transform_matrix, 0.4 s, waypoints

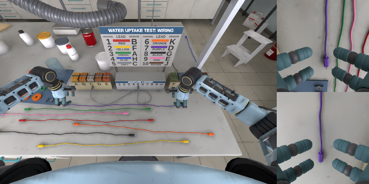R 448 -229 59, 1 0 -100, 100 3 1, 29, tips 19 -22 109, 19 23 109, -19 23 109, -19 -22 109. L 457 419 59, 0 0 -100, -100 7 0, 29, tips 19 22 109, 19 -23 109, -19 -22 109, -19 22 109. Base. Head 0 56. Camera 125 1 643, 55 0 -83, 0 -100 0
right matrix: -0.030 1.000 0.006 0.448 1.000 0.030 0.000 -0.229 0.000 0.006 -1.000 0.059; gripper: 0.029; thumb: 0.019 -0.022 0.109; index: 0.019 0.023 0.109; middle: -0.019 0.023 0.109; ring: -0.019 -0.022 0.109
left matrix: -0.068 -0.998 -0.003 0.457 -0.998 0.068 0.002 0.419 -0.002 0.003 -1.000 0.059; gripper: 0.029; thumb: 0.019 0.022 0.109; index: 0.019 -0.023 0.109; middle: -0.019 -0.022 0.109; ring: -0.019 0.022 0.109
base: 0.000 0.000 0.000
head: 0.001 0.981

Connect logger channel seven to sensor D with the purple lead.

right matrix: 0.014 1.000 0.005 0.443 1.000 -0.014 -0.009 -0.257 -0.009 0.005 -1.000 0.039; gripper: 0.028; index: 0.019 0.022 0.109; middle: -0.019 0.022 0.109
left matrix: -0.019 -1.000 0.004 0.452 -1.000 0.019 0.001 0.432 -0.002 -0.004 -1.000 0.038; gripper: 0.028; index: 0.019 -0.022 0.109; middle: -0.019 -0.023 0.109
head: 0.003 0.979
